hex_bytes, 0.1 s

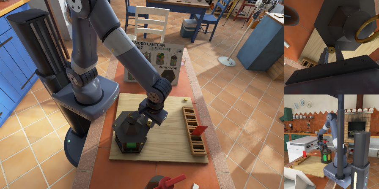R 79 555 312, -2 100 0, -79 -2 62, 24. Base. Camera 748, 6 75 66, 100 -8 0

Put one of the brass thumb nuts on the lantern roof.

8007FF8007F5807A85FFF800800800
